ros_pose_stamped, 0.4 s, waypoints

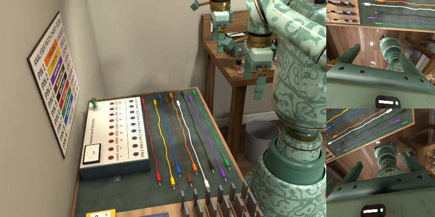R 412 16 322, 0 0 -100, 0 -100 0, 110. L 350 290 303, 0 0 -100, 0 -100 0, 110. Base. Camera 569 977 699, 5 -82 -56, -100 -2 -6
right_pose: {position: {x: 0.4116, y: 0.0160, z: 0.3223}, orientation: {x: -1.000, y: 0.000, z: 0.001, w: 0.000}}
right_gripper: {position: 0.1100}
left_pose: {position: {x: 0.3504, y: 0.2905, z: 0.3025}, orientation: {x: 1.000, y: 0.001, z: -0.001, w: 0.000}}
left_gripper: {position: 0.1100}
base: {forward: 0.0000, left: 0.0000, turn_left: 0.000}

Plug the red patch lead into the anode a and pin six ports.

right_pose: {position: {x: 0.4115, y: 0.0162, z: 0.3225}, orientation: {x: -1.000, y: 0.000, z: 0.000, w: 0.000}}
left_pose: {position: {x: 0.3504, y: 0.2907, z: 0.3027}, orientation: {x: 1.000, y: 0.001, z: 0.000, w: 0.000}}
base: {forward: 0.0496, left: 0.0125, turn_left: 0.057}
